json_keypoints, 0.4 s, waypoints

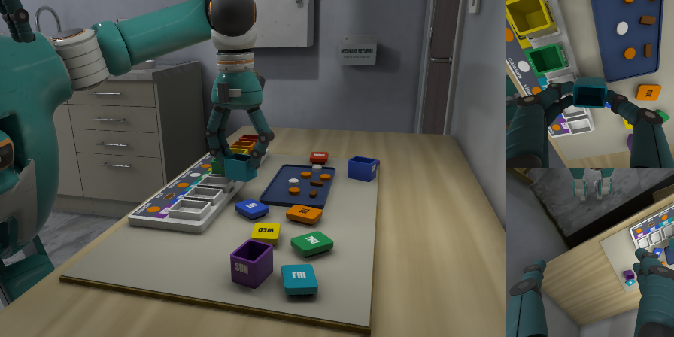R 370 -36 307, 0 0 -100, 0 100 0, 126, tips 0 -75 146, 12 74 147, -12 74 147. L 430 330 87, 1 1 -100, 99 17 1, 41, tips 0 29 145, 12 -29 146, -12 -29 147. Base. Camera 923 -162 310, -65 69 -33, 73 68 -3
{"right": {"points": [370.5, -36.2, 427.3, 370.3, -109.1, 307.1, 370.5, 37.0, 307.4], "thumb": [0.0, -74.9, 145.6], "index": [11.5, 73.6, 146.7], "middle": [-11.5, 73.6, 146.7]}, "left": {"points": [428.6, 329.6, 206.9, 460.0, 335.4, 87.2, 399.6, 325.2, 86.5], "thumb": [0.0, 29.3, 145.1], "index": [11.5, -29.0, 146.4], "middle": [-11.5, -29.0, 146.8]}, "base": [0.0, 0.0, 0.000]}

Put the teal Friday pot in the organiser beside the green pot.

{"left": {"points": [382.1, 312.9, 201.9, 403.6, 323.1, 82.0, 361.8, 302.5, 81.8], "thumb": [0.0, 11.5, 140.2], "index": [11.5, -16.0, 142.8], "middle": [-11.5, -14.2, 143.5]}}
